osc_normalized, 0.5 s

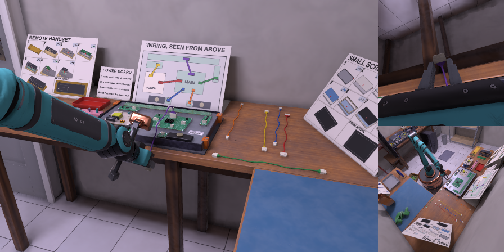R 647 20 764, 69 -1 -72, 2 100 0, 26. Base. Camera -105 -508 1347, 81 40 -44, 44 -90 -1

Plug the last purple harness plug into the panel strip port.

[-0.030, -0.008, 0.124, 0.002, 0.009, -0.007, 1.00, 0.000, 0.000, 0.000]
